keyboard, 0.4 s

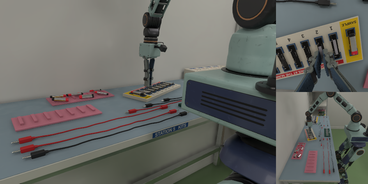R 58 226 979, -1 100 -1, -57 -1 -82, 8. Base. Camera 284, 1 27 96, 100 -4 0

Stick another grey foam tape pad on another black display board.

> d1 f16 s1 x1
